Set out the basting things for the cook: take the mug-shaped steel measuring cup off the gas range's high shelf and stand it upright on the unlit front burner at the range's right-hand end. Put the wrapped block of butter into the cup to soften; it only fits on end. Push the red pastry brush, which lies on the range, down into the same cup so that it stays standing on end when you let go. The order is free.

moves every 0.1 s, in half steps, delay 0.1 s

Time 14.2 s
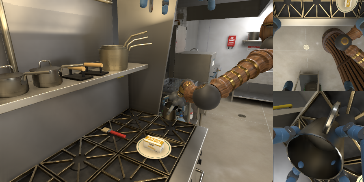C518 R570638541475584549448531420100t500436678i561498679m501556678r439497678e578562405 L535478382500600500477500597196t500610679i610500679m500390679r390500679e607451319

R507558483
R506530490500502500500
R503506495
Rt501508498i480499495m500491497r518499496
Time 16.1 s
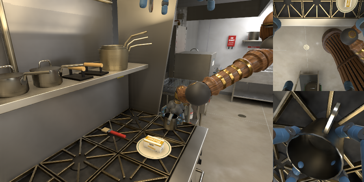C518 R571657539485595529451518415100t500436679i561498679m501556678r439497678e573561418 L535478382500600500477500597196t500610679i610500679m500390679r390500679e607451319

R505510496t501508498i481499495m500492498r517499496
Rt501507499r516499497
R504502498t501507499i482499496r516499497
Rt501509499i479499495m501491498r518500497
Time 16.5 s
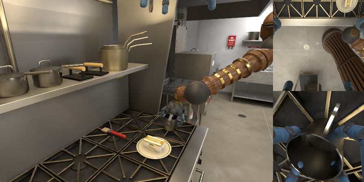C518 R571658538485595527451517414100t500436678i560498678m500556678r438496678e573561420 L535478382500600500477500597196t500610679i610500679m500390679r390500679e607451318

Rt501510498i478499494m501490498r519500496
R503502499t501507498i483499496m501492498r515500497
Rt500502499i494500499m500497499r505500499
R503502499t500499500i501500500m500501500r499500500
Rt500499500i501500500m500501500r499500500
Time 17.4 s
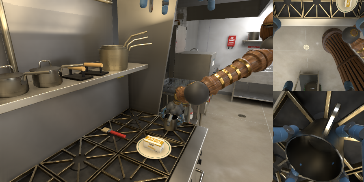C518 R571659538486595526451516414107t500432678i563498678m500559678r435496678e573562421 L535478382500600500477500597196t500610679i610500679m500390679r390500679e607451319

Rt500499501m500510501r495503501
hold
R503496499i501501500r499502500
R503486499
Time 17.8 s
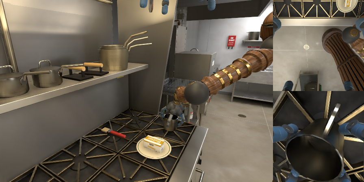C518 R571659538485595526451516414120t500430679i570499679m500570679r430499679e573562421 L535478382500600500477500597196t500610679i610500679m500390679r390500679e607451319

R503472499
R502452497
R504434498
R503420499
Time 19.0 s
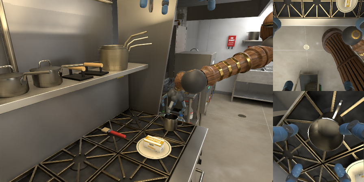C518 R571633538485595526451516414120t500430679i571500679m500570679r430500679e568547419 L535478382500600500477500597196t500610679i610500679m500390679r390500679e607451319

Rt500494501i511500501m500506501r489500501
Rt500481503i531500500m500519503r468500500
Rt500474502i551500493m500531501r447500492
Rt500469498i553500484m500531498r446500483
Rt500481497i538500483m500520497r466500485
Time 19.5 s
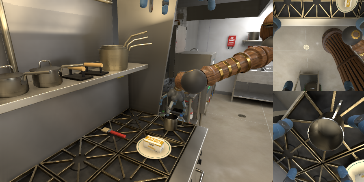C518 R571633538485595526451516414159t500411682i602500679m500589682r397500679e568547419 L535478382500600500477500597196t500610679i610500679m500390679r390500679e607451319

Rt500489498i523500486r481500488
Rt500496499i513500490r490500492
Rt500499500r491500493
R501498494t500507500m500497500
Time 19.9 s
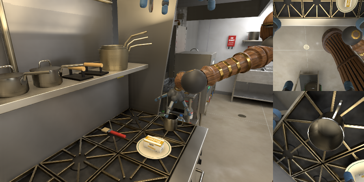C518 R571633538485595526451516414195t500390679i643500660m500609679r360500662e568547419 L535478382500600500477500597196t500610679i610500679m500390679r390500679e607451319

R494498475498500499500t500513500m500492500
R482500452497500498500t500512500m500488500
R473504431494502499500t500508500m500489500
R467504418492502498500t500505500m500489500
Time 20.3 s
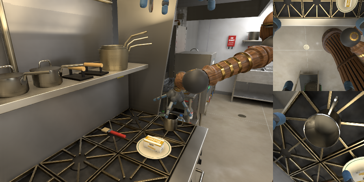C518 R569633533486596525451515414178t500402679i646500657m500600679r354500657e568546414 L535478382500600500477500597196t500610679i610500679m500390679r390500679e607451319

R463504413492502498500t500504500m500489500
R462506411490500497500t500505500m500489500
R463506409490500497500t500507500m500489500
R462506411490502497500t500508500m500489500
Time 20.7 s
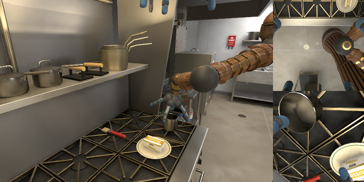C518 R561635514488597519450511414158t500409679i646500657m500586679r354500657e572540400 L535478382500600500477500597196t500610679i610500679m500390679r390500679e607451319

R463508409490502497500t500508500m500489500
R463506409490500497500t500508500m500489500
R460506410490500497500t500508500m500489500
R460506410490502497500t500508500m500488500
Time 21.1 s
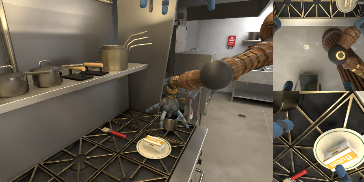C518 R552637494491599513450506414134t500419679i646500657m500573679r354500657e577533388 L535478382500600500477500597196t500610679i610500679m500390679r390500679e607451319

R464506412490502497500t500508500m500495500
R466504415492500498500t500508500m500495500
R471504427494500499500t500511500
R479502444494500499500t500501499m500496499r501500501
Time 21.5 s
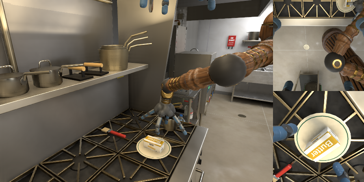C518 R543639474493600507449502414114t500430679i646500657m500563679r354500657e581528380 L535478382500600500477500597196t500610679i610500679m500390679r390500679e607451319

R489500471t500505499i496500504m500489498r504500503
R498500492t500504500i500500501m501500500r501500500
Rt500506499i499500501m500495499r501500500
Rt500502500i501500499m500505501r497500498
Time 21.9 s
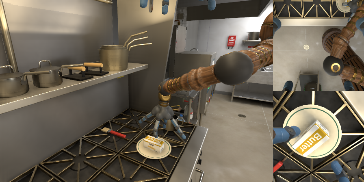C518 R539639466494600504449501414099t500437679i645500659m500556678r357500660e583526377 L535478382500600500477500597196t500610679i610500679m500390679r390500679e607451319

Ri502500498
hold
R505510499t500505500i502500498m500493500
R509534501500502500500t500510500m500488500
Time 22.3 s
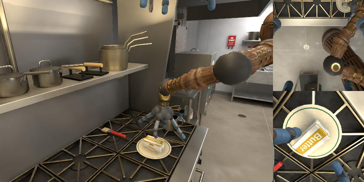C518 R539639467494600504449500414101t500439679i644500659m500560679r353500657e583526377 L535478382500600500477500597196t500610679i610500679m500390679r390500679e607451319

R510558503t500511500m500488500
R506570501t500511500m500488500
R506570501499500502500t500511500m500488500
R504560500t500511501m500488500
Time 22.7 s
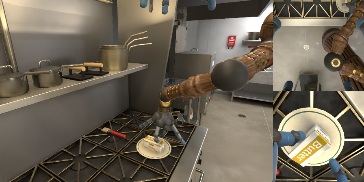C518 R540649467495600504448501415079t500450679i643500660m500548679r354500657e582533380 L535478382500600500477500597196t500610679i610500679m500390679r390500679e607451319

R503544499t500510500m500494499
R505530499t500501500m500498499
R504518498t500503498i502500498m500491497r501500501
Rt500507496i498500502m500484494r505500504
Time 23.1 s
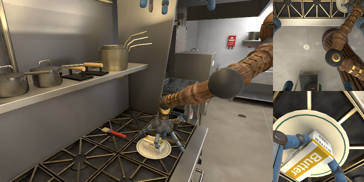C518 R541662467494600503448500415061t500460680i643500660m500541680r354500657e582540382 L535478382500600500477500597196t500610679i610500679m500390679r390500679e607451319

Rt500511495i494500505m500481492r509500508
Ri492500506m500482493
Rt500511496i492500506r508500506
Ri494500504r508500506
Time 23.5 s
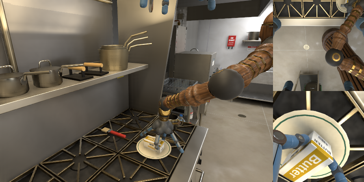C518 R540663467494600503448500415059t500460678i636500666m500539679r361500664e582541382 L535478382500600500477500597196t500610679i610500679m500390679r390500679e607451319

Rr508500506
Rr508500505
Ri503500498r503500502
hold
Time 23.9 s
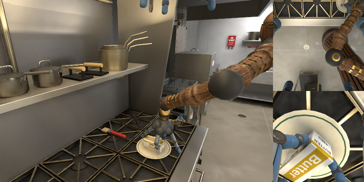C518 R540663467494600503448500415059t500460678i626500673m500539679r371500671e582541382 L535478382500600500477500597196t500610679i610500679m500390679r390500679e607451319

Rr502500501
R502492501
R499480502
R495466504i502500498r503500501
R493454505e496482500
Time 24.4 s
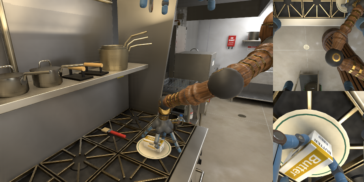C518 R540661468494600503448500415059t500460679i627500673m500539679r375500673e582540382 L535478382500600500477500597196t500610679i610500679m500390679r390500679e607451319

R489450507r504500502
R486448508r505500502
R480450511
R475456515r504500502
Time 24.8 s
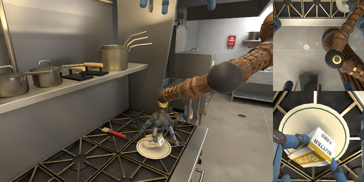C518 R537651470494600503448500415059t500460679i623500675m500539679r381500676e581534382 L535478382500600500477500597196t500610679i610500679m500390679r390500679e607451319

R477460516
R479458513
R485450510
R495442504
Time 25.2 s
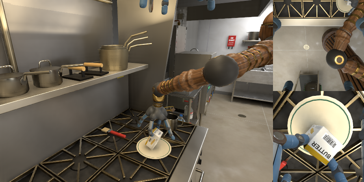C518 R531642473494600503448500415059t500460679i623500675m500539679r383500677e578529385 L535478382500600500477500597196t500610679i610500679m500390679r390500679e607451319

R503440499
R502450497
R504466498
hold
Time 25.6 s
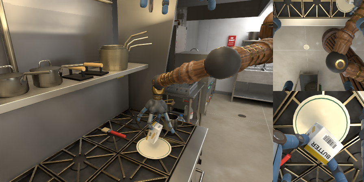C518 R530631473494600503448500415059t500460679i623500675m500539679r383500677e578522384 L535478382500600500477500597196t500610679i610500679m500390679r390500679e607451319

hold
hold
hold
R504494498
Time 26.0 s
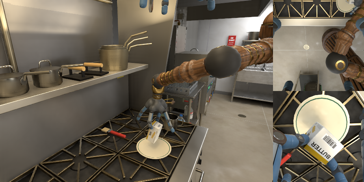C518 R530631474494600503448500415059t500460679i623500675m500539679r383500677e578521384 L535478382500600500477500597196t500610679i610500679m500390679r390500679e607451319

R504492500500502500500t500515494i507500495m500479492
R514486513503506502500t500522490i508500495m500469485r498500499
R523482525509512505500t500525488i507500495m500464482r499500499
R528478535512518507500t500525488m499464481r501500500
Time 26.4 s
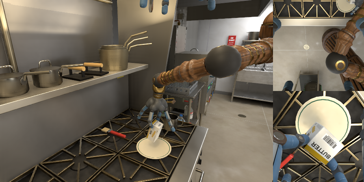C518 R532630476493600505445501416058t500460678i625500674m500538679r383500677e578521384 L535478382500600500477500597196t500610679i610500679m500390679r390500679e607451319

R533476543514520508500t500525488
R540472551517522507500i504500497
R542470555518526508500m500464481
R544470556520526509500
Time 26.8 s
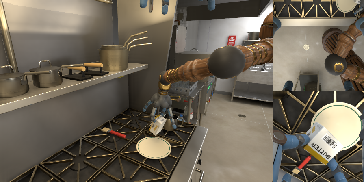C518 R539625487489598518432506427058t500460678i623500675m500538679r384500677e579521381 L535478382500600500477500597196t500610679i610500679m500390679r390500679e607451319

R542472555520526509500
R542472555520526509500
R544472556519526511500
R544476556519526511500
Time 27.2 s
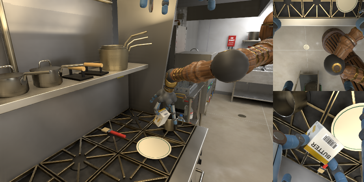C518 R547619500487593534418509443058t500460678i623500675m501538679r384500677e581524379 L535478382500600500477500597196t500610679i610500679m500390679r390500679e607451319

R541478556520526509500e505530499
R541480556520528509500
R542482555520528509500
R542486555520526509500m497464481
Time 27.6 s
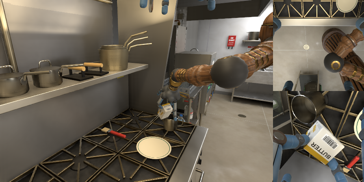C518 R556615514489586549407509463058t500460678i623500675m501538679r384500677e582529379 L535478382500600500477500597196t500610679i610500679m500390679r390500679e607452319

R539492553520526509500
R539496553520526509500
R540500551520526509500
R536504546518524508500
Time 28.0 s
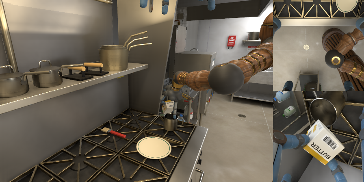C518 R564614527494578562401506484058t500460678i623500675m501538679r384500677e581535382 L535478382500600500477500597196t500610679i610500679m500390679r390500679e607452319

R531506541516520509500
R526506534512516507500
R523506528511514504500
R514500513508508502500
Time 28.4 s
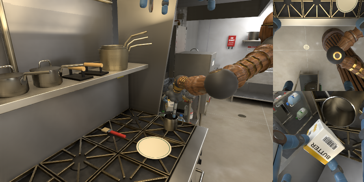C518 R570616536499572570400501498058t500460678i623500675m501538679r384500677e580541386 L535478382500600500477500597196t500610679i610500679m500390679r390500679e607452319

R506496501
hold
hold
hold
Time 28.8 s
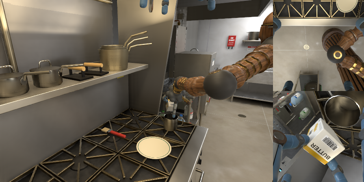C518 R571617538501570572400500501058t500460678i623500675m501538679r384500677e580542387 L535478382500600500477500597196t500610679i610500679m500390679r390500679e607452319

R505496499
R504494500497500501500
R505492503490500501500
R504490505483502502500
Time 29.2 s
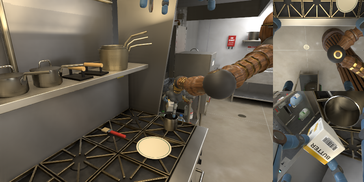C518 R571617538501571570400500501058t500460678i623500675m501538679r384500677e579542387 L535478382500600500477500597196t500610679i610500679m500390679r390500679e607452319

R504490505477502500500
R505490507472500500500
R506488510468500502500
R506488510467502501500
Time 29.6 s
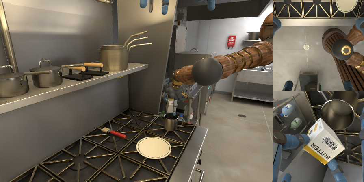C518 R572616539501583555400500502058t500460678i623500675m501538679r384500677e571532398 L535478382500600500477500597196t500610679i610500679m500390679r390500679e607452319

R504488509467502501500
R504488509467500501500
R506490510466500503500
R506492510464502502500
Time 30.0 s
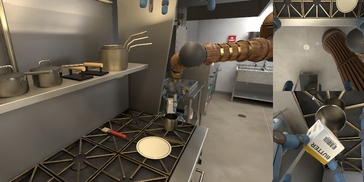C518 R572615541501595532400500503058t500460678i623500675m500538679r384500677e563519417 L535478382500600500477500597196t500610679i610500679m500390679r390500679e607452319

R506496510465502500500
R504498509467500501500
R504498509466500503500
R506498510466502503500
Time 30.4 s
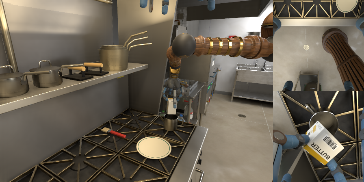C518 R572616543500600506400500504058t500460678i623500675m498538679r384500677e559510439 L535478382500600500477500597196t500610679i610500679m500390679r390500679e607452319

R504498509468502502500
R505498507474500501500
R504498505478500501500m502464481
R503496502486500501500
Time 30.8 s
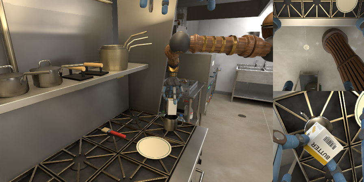C518 R573616545499599484400500505058t500460678i623500675m497538679r384500677e560507458 L535478382500600500477500597196t500610679i610500679m500390679r390500679e607451318

R503496499495500501500
hold
R504494498499500502500
hold
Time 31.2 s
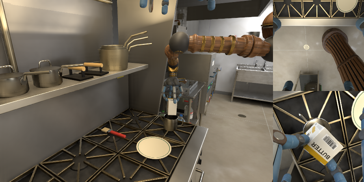C518 R572617545498598480400499505058t500460678i623500675m498538679r384500677e561507463 L535478382500600500477500597196t500610679i610500679m500390679r390500679e607452318

Rm503464481
R501502498
R498514496497496501500
R497524494
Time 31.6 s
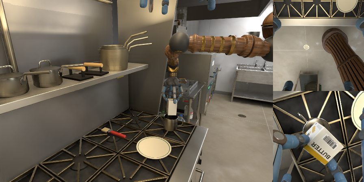C518 R572618545498598479400499504058t500460678i623500675m499538679r384500677e561508464 L535478382500600500477500597196t500610679i610500679m500390679r390500679e607452319

R500532493497496501500
R502536497
R503540499
R504544500
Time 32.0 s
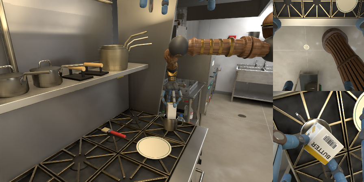C518 R571625544499597477400499501058t500460678i623500675m500538679r384500677e561513466 L535478382500600500477500597196t500610679i610500679m500390679r390500679e607452318

R505548503
R504548505
R503546506
R503540506
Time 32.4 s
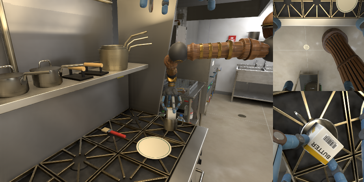C518 R571638545499597477400499502058t500460678i623500675m500538679r384500677e562520469 L535478382500600500477500597196t500610679i610500679m500390679r390500679e607452318

R503532502
R504522498
R504514498
R503506499
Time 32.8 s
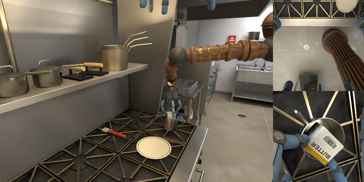C518 R572646546499597477400499502058t500460678i623500675m500538679r384500677e563526471 L535478382500600500477500597196t500610679i610500679m500390679r390500679e607452318

hold
hold
hold
R502496497t500513495i503500498m501481492
Rt500501500i501500500m500499500
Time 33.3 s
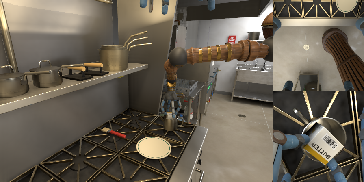C518 R572647546499597478400499502058t500460678i623500675m500538679r384500677e563527471 L535478382500600500477500597196t500610679i610500679m500390679r390500679e607452318

R504496498t500499500m500501500
Rt500499500m500501500
Rt500498499m500501499
Rt500498499m500502499r498500499
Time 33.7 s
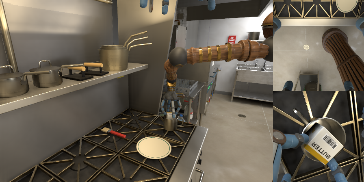C518 R572647546498597478400499502064t500458679i623500675m499541679r384500677e563527471 L535478382500600500477500597196t500610679i610500679m500390679r390500679e607452318

Rt500497500i504500498m500504500r495500497
Rt500499500
R503490499i511500492r486500492
R503474499i512500492r481500489
R504452498t500500501i510500493
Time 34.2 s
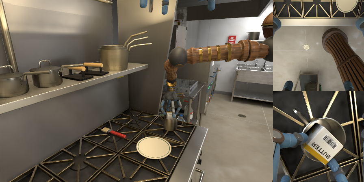C518 R572646546498597477400499502069t500456678i627500673m500545679r377500673e563526471 L535478382500600500477500597196t500610679i610500679m500390679r390500679e607452319

R502430497i515500489r488500491
R502422497i510500492r492500493
R503428499i509500493r494500495
R503450499t500499500r496500497
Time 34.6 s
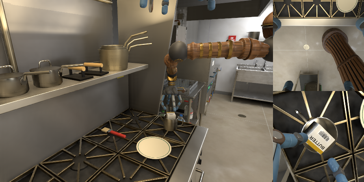C518 R571633546498598478400498502069t500456679i640500663m500545679r358500661e562518468 L535478382500600500477500597196t500610679i610500679m500390679r390500679e607452319

R503478499i504500496
R503496499
hold
hold
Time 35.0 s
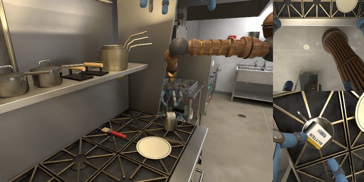C518 R572627546498597478400499502070t500455679i645500658m500545679r354500658e562514468 L535478382500600500477500597196t500610679i610500679m500390679r390500679e607452319

hold
Rt500512501i501500498m500493501r496500495
R504496498t500510501i492500507m500494501r504500503
Rt500512500i487500510m500494501r513500510
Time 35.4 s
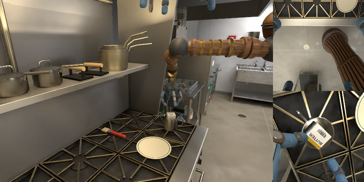C518 R571627546498597477400499502066t500458680i646500657m500544680r354500657e562514468 L535478382500600500477500597196t500610679i610500679m500390679r390500679e607452319

Rt500509499i487500510m500492500r513500510
Ri487500509m501492500r513500509
Ri486500508m501491498r514500509
Ri486500508m500493498r514500508
